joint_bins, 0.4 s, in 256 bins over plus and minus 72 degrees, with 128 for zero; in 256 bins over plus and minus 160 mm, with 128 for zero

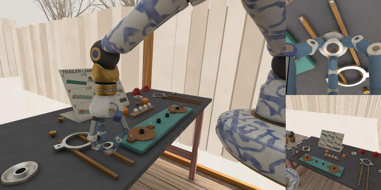R joints -65 56 -44 88 45 55 -27, 484 316 74, 0 1 -100, 83 55 1, 38, tips 0 -26 146, 23 13 147, -25 13 146. Torso joints 584. Base. Camera 180 597 319, 53 -81 -23, -83 -55 3

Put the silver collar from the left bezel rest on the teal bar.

142 110 127 154 122 118 86 41 128 129 128 127 128 128 129 128 128 127 128 128 128
